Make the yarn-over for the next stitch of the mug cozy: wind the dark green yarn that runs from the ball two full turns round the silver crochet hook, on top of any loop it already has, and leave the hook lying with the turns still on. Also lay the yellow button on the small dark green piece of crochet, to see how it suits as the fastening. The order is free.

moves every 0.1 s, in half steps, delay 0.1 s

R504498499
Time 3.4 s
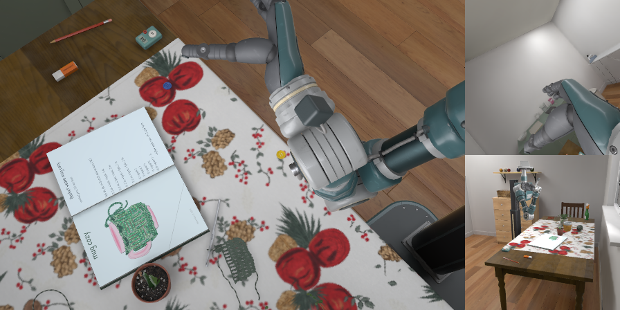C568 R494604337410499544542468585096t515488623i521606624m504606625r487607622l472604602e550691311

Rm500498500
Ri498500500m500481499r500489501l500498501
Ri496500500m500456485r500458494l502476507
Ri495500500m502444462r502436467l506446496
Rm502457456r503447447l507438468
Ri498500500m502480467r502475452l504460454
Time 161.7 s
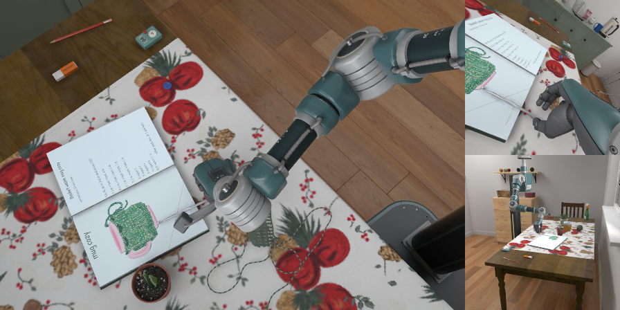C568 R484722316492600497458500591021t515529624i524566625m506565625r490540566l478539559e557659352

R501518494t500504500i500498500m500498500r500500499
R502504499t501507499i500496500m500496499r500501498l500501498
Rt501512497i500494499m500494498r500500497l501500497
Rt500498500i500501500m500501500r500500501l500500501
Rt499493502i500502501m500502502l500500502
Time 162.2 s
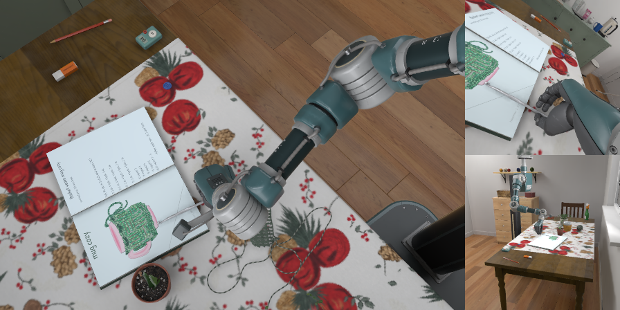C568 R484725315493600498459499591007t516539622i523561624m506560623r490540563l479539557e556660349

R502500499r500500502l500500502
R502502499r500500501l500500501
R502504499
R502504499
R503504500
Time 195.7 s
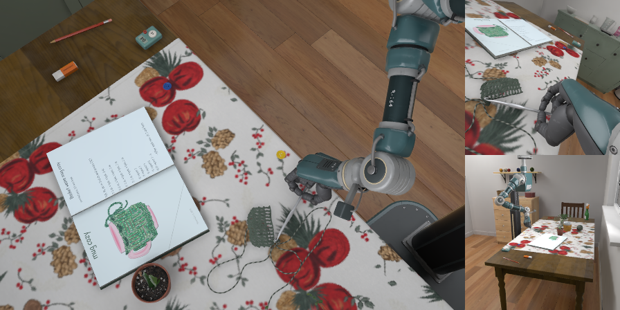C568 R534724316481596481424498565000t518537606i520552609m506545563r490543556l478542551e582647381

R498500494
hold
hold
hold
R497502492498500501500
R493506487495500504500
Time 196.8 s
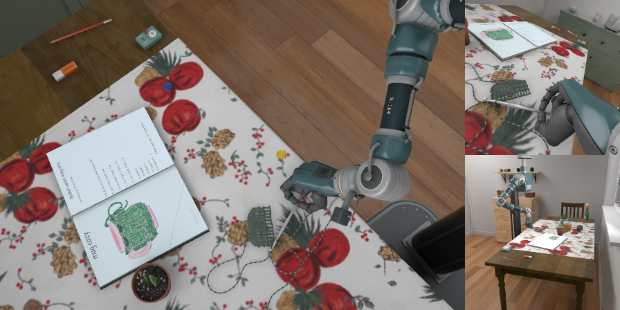C568 R531726311478595476424498565000t518537606i520552609m506545563r490543556l478542551e583649378

R489504478495500504500
R489504478495500504500
R489502478495500504500e490510490
R489502478
R489502478497500500500
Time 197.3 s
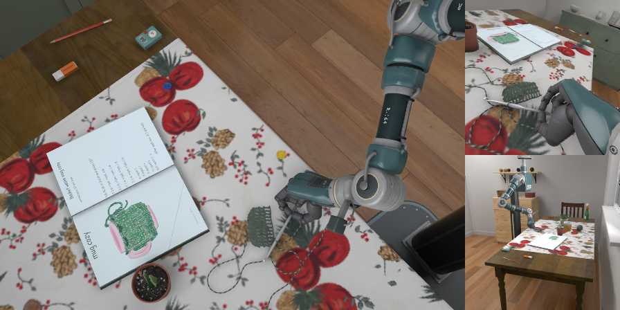C568 R528727305475593472424499565000t518537606i520552609m506545563r490543556l478542551e583653375

R488500477
R488500477498500501500
R488500477
R489500478
R488500477498500501500
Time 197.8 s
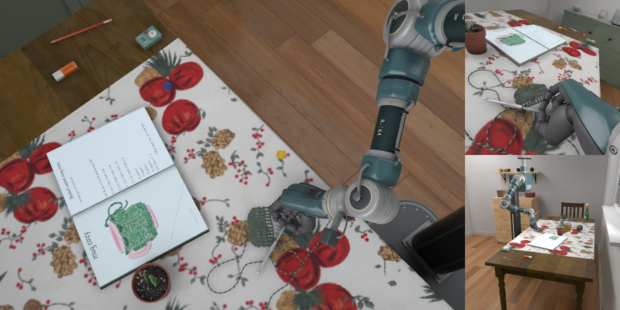C568 R524728300475592471424500565000t518537606i520552609m506545563r490543556l478542551e581657370

R489500478
R493500487
R499500496
hold
R502498499
hold
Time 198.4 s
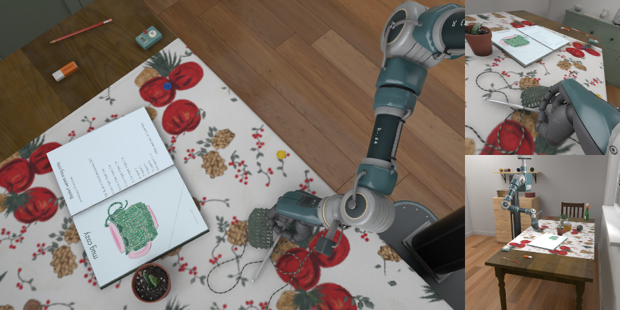C568 R522728296474592470424500565000t518537606i520552609m506545563r490543556l478542551e581659367

hold
R497500492
R495500486
R493498483
R491498484
R493498483
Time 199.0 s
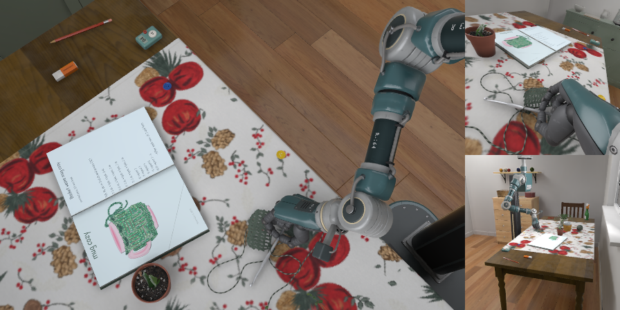C568 R520728293474592470424500565000t518537606i520552609m506545563r490543556l478542551e580661365

R494500485
R495500489e489500495
R499500496
R502498499
hold
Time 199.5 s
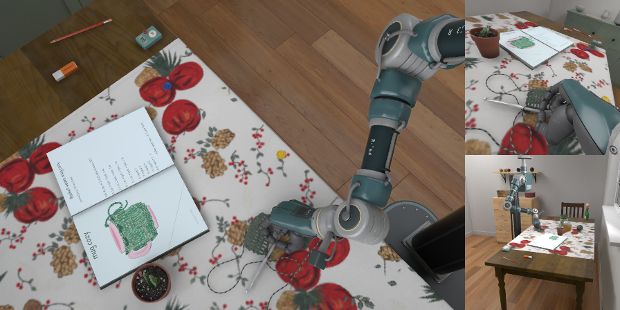C568 R519728291474592470424500565000t518537606i520552609m506545563r490543556l478542551e578662362

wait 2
R502502499
R500504500
R498504497
R497502492
R496502488
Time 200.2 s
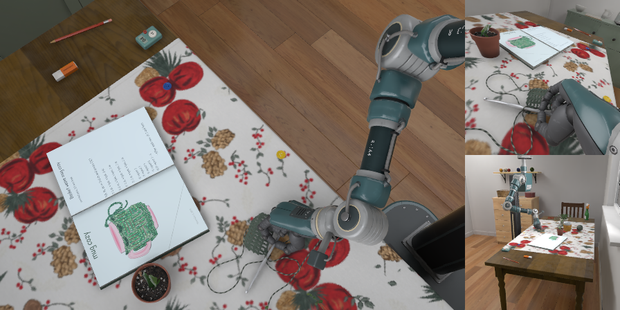C568 R518729291474592470424500565000t518537606i520552609m506545563r490543556l478542551e578662362

R493500487
R492500486
R494498485
R497498490
hold
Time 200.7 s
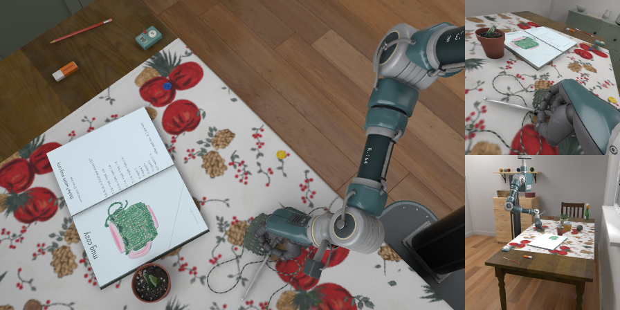C568 R516729287474592470424500565000t518537606i520552609m506545563r490543556l478542551e577664359

hold
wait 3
R502490499e497488502
R502476499e497474502
R502460499e498462504
R502450499e499456506
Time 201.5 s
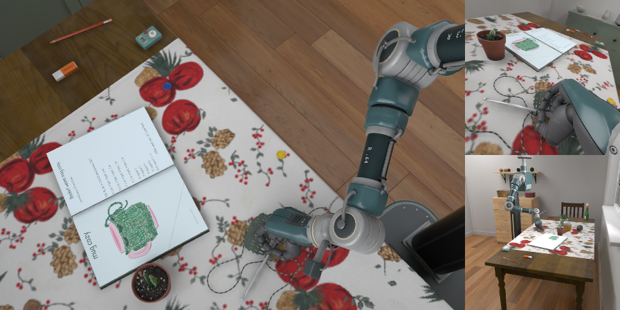C568 R516726287474592470424500565000t518537606i520552609m506545563r490543556l478542551e577662358

R502448499e499454506
R502454499e500456503
R502458499e501458502
R502460499e501458502
R503458500e500456503
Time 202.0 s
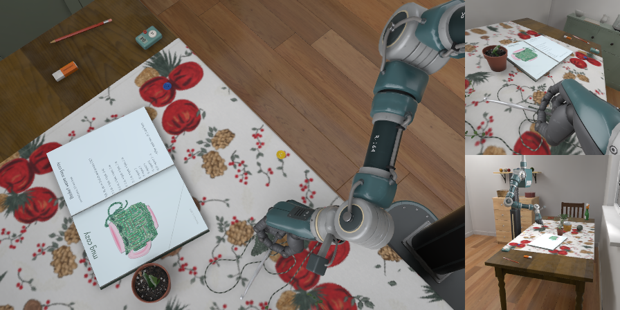C568 R516714287474592470424500565000t518537606i520552609m506545563r490543556l478542551e577650359

R503460500e500456503
R502468499e500458500
R502484499e502474499
hold
hold
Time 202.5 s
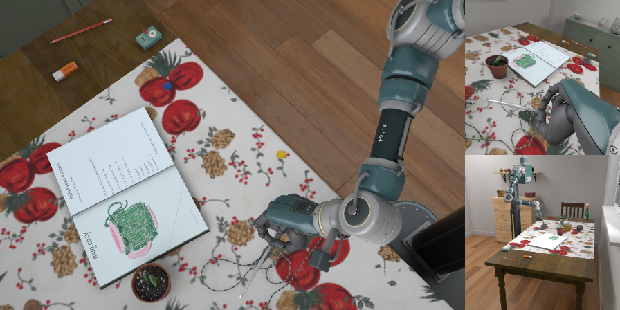C568 R516705287474592470424500565000t518537606i520552609m506545563r490543556l478542551e577640358

hold
hold
hold
R512496521495504496500
R523494545487508492500
